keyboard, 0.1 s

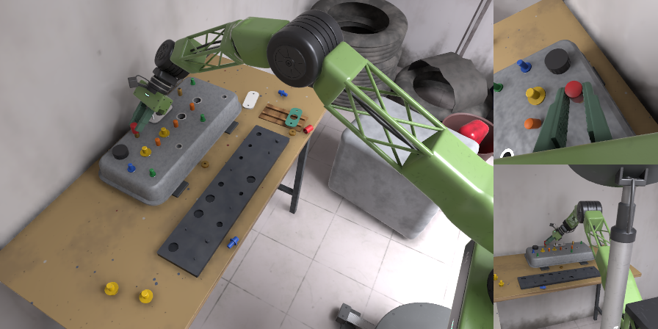R -338 815 802, -54 65 -54, -71 0 70, 20. Camera 933, 0 77 63, 100 0 0

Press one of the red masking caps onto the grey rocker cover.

> f2 x20
